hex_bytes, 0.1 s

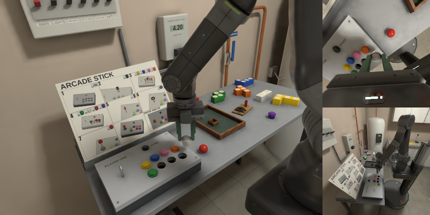R 48 385 522, 0 100 0, 100 0 -5, 32. Base. Camera 1305, -4 46 89, 100 9 0

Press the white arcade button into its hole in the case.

75F73A802800800800CC1800800800
